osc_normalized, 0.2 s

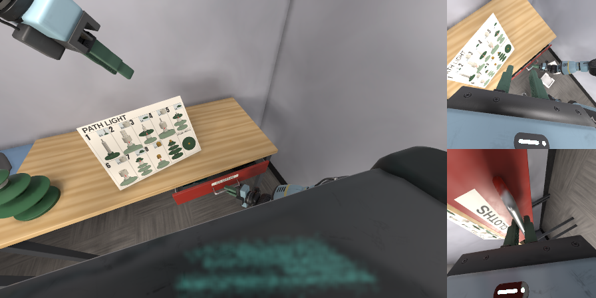R 435 -148 703, 71 65 -28, -34 -4 -94, 12. L 453 83 1319, 39 -41 -83, -73 -68 -1, 35. Base. Head -17 49. Camera 94 -23 1434, 63 -19 -75, -29 -96 0

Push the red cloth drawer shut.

[0.049, 0.002, 0.000, 0.000, 0.000, 0.000, 1.00, 0.000, 0.000, 0.000, 0.000, 0.000, 0.000, 0.37, 0.000, 0.000, 0.000, 0.000, 0.000]
